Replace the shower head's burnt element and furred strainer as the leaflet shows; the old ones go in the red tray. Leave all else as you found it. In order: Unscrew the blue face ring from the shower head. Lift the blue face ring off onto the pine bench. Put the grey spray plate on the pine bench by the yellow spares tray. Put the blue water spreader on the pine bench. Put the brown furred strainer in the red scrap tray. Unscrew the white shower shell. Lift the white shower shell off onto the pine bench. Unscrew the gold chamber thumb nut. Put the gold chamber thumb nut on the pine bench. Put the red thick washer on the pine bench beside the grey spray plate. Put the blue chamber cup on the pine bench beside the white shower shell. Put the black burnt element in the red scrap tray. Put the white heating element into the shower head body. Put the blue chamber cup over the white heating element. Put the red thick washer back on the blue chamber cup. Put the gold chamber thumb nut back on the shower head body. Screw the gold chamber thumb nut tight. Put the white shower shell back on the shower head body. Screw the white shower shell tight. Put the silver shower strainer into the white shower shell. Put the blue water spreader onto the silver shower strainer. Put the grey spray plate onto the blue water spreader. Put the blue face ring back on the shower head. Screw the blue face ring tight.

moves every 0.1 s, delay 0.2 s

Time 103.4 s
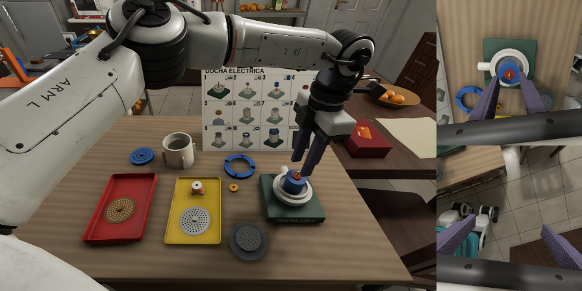C541 R597528243500600500589500455128e595479171 L551591336500600500517500401038e479516317 E527541

L499510500500500500497
L499519500
L499521500
L500516500
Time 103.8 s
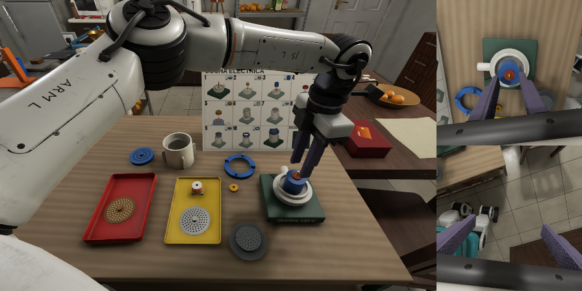C541 R597528243500600500589500455128e595479171 L550594336500600500517500401037e478516318 E527541

L500510499
hold
hold
hold
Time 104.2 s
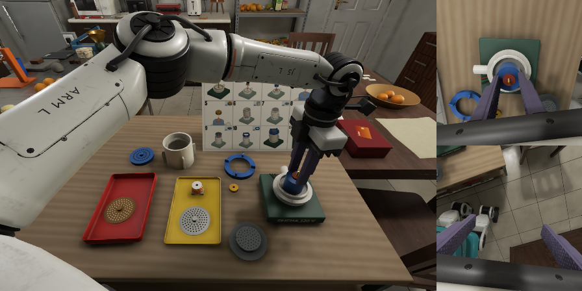C541 R597528243500600500589500455128e595479171 L550600335500600500517500401035e479520319 E527541

L500499501500500500465
hold
L500500500
hold
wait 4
